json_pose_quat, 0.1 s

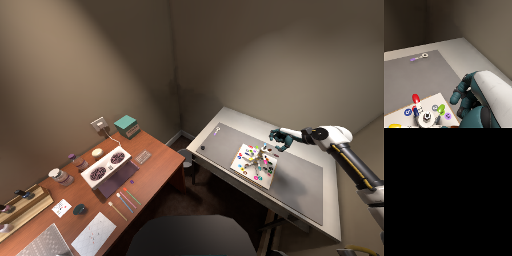R 463 -423 990, -4 42 -91, 100 7 -1, 21, tips 17 22 106, 17 72 108, 6 44 74, -10 40 66, -21 39 60. Base. Camera 76 -8 1516, 70 -1 -71, -2 -100 0
{"arm": {"position": [0.463, -0.423, 0.990], "rotation": [0.161, -0.665, -0.715, -0.143], "gripper": 0.021, "thumb": [0.017, 0.022, 0.106], "index": [0.017, 0.072, 0.108], "middle": [0.006, 0.044, 0.074], "ring": [-0.010, 0.040, 0.066], "little": [-0.021, 0.039, 0.060]}, "base": [0.000, 0.000, 0.000]}

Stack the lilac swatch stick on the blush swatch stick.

{"arm": {"position": [0.461, -0.423, 0.991], "thumb": [0.016, 0.022, 0.107], "index": [0.017, 0.072, 0.107], "little": [-0.021, 0.039, 0.059]}, "base": [0.002, -0.001, 0.012]}
